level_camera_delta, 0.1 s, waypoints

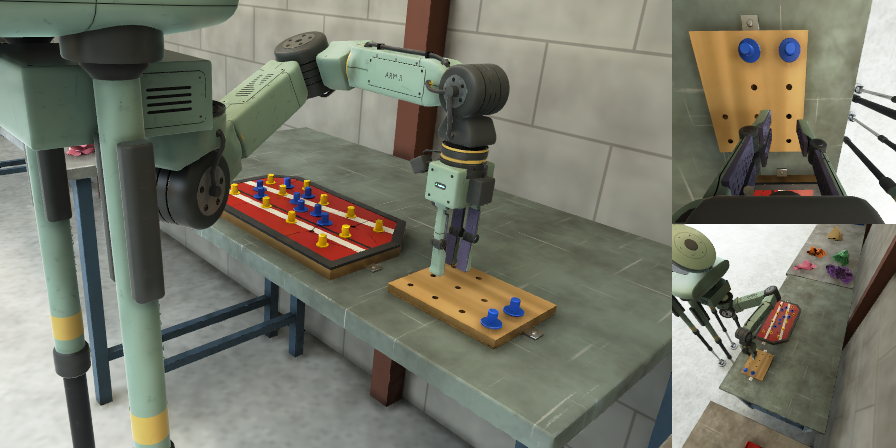R 186 365 794, -1 100 1, -76 0 -65, 32. Base. Camera 446, 2 37 93, 100 -6 0

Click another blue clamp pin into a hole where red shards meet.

R541503442500501500500 B500500500
